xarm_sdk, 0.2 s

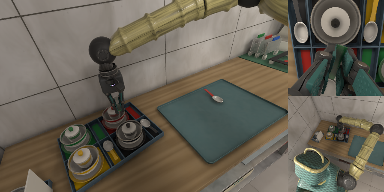R 761 -4 172, 0 0 -100, 32 95 0, 12. Base. Camera 299 162 559, 68 -43 -59, -60 -79 -11
arm.set_servo_cartesian([760.9, -3.7, 171.7, -179.9, -0.2, 161.1])
arm.set_gripper_position(88)
base.move(0.0, 0.0, 0.0)

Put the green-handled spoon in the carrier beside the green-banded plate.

arm.set_servo_cartesian([786.2, 39.3, 157.4, -180.4, 0.3, 169.1])
arm.set_gripper_position(0)
